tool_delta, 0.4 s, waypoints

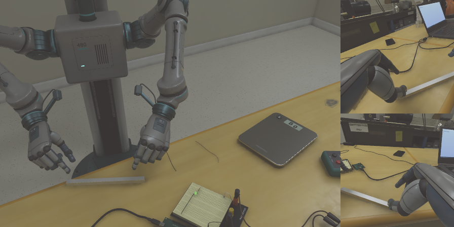R -282 592 557, 59 80 -13, 3 -18 -98, 15, tips 15 24 122, 15 71 123, 7 36 87, -9 31 78, -18 32 70. L -100 586 563, -48 85 -19, -4 20 98, 15, tips 15 -24 122, 15 -71 123, 6 -36 87, -9 -31 78, -19 -32 71. Camera 1431, -1 61 79, 100 1 0

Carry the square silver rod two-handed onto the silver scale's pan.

R468491536516506509499t500502500i500499500m500500500r500500500l500500501 L478513549486503492498t500499500i500502500m500500500r500500500l500500500
